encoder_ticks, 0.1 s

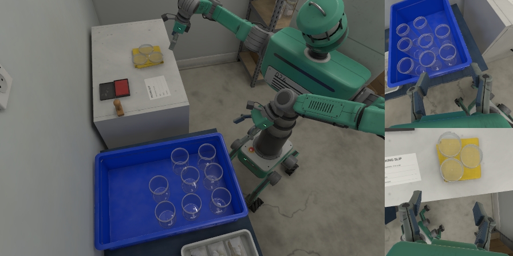R joints 118 102 95 128 -97 -111 -115, 309 -596 286, 27 -28 -92, -71 -70 0, 100. L joints 133 18 65 125 73 47 -95, 441 -14 262, 55 -37 -75, -56 -83 0, 83. Torso joints 237. Base. Camera 932 238 1044, -38 -41 -83, -75 66 2
3388,3205,3127,3500,940,785,743,100,3562,2250,2782,3467,2879,2580,972,83,237,0,0,2048

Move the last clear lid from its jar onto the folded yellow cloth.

3396,3216,3137,3546,927,778,763,100,3562,2249,2783,3465,2881,2580,970,83,237,0,0,2048
